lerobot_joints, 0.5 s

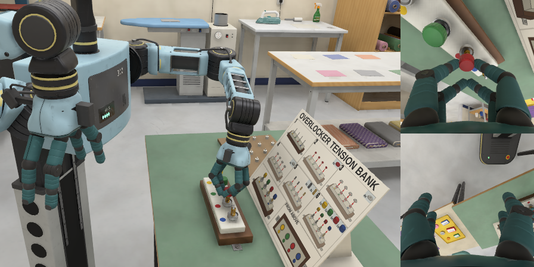R joints 47 128 -19 124 -49 102 106, 259 -398 348, 0 0 -100, 0 100 0, 112, tips 19 -66 131, 19 66 131, -19 66 131, -19 -66 131. L joints 89 24 -97 95 -82 71 51, 443 -6 102, -8 -24 -97, 96 -29 -1, 18, tips 19 16 131, 19 -18 131, -19 -6 127, -19 6 127. Torso joints 731. Base. Camera 578 -806 660, -23 87 -44, 96 28 5
{"right_j1.pos": 47.1, "right_j2.pos": 128.4, "right_j3.pos": -18.7, "right_j4.pos": 123.7, "right_j5.pos": -49.1, "right_j6.pos": 101.6, "right_j7.pos": 105.9, "right_grip.pos": 100, "right_thumb_x.pos": 18.6, "right_thumb_y.pos": -65.8, "right_thumb_z.pos": 131.2, "right_index_x.pos": 18.6, "right_index_y.pos": 65.7, "right_index_z.pos": 131.2, "right_middle_x.pos": -18.6, "right_middle_y.pos": 65.7, "right_middle_z.pos": 131.2, "right_ring_x.pos": -18.6, "right_ring_y.pos": -65.7, "right_ring_z.pos": 131.2, "left_j1.pos": 89.4, "left_j2.pos": 24.4, "left_j3.pos": -96.8, "left_j4.pos": 94.6, "left_j5.pos": -81.7, "left_j6.pos": 71.5, "left_j7.pos": 51.4, "left_grip.pos": 17, "left_thumb_x.pos": 19.0, "left_thumb_y.pos": 16.2, "left_thumb_z.pos": 130.9, "left_index_x.pos": 18.6, "left_index_y.pos": -18.5, "left_index_z.pos": 131.0, "left_middle_x.pos": -18.6, "left_middle_y.pos": -6.0, "left_middle_z.pos": 127.0, "left_ring_x.pos": -18.6, "left_ring_y.pos": 6.2, "left_ring_z.pos": 127.2, "t1.pos": 731.2, "forward.pos": 0.0, "left.pos": 0.0, "turn_left.pos": 0.0}

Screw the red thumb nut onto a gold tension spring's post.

{"right_j1.pos": 47.0, "right_j2.pos": 128.4, "right_j3.pos": -18.6, "right_j4.pos": 123.7, "right_j5.pos": -49.0, "right_j6.pos": 101.6, "right_j7.pos": 105.9, "right_grip.pos": 100, "right_thumb_x.pos": 18.6, "right_thumb_y.pos": -65.8, "right_thumb_z.pos": 131.2, "right_index_x.pos": 18.6, "right_index_y.pos": 65.7, "right_index_z.pos": 131.2, "right_middle_x.pos": -18.6, "right_middle_y.pos": 65.7, "right_middle_z.pos": 131.2, "right_ring_x.pos": -18.6, "right_ring_y.pos": -65.7, "right_ring_z.pos": 131.2, "left_j1.pos": 88.7, "left_j2.pos": 14.2, "left_j3.pos": -96.1, "left_j4.pos": 81.5, "left_j5.pos": -77.1, "left_j6.pos": 90.3, "left_j7.pos": -27.4, "left_grip.pos": 3, "left_thumb_x.pos": 19.0, "left_thumb_y.pos": 4.2, "left_thumb_z.pos": 125.9, "left_index_x.pos": 18.6, "left_index_y.pos": 1.8, "left_index_z.pos": 122.5, "left_middle_x.pos": -18.6, "left_middle_y.pos": 0.9, "left_middle_z.pos": 123.7, "left_ring_x.pos": -18.6, "left_ring_y.pos": -0.7, "left_ring_z.pos": 123.9, "t1.pos": 731.3, "forward.pos": -0.1, "left.pos": 0.1, "turn_left.pos": 0.0}
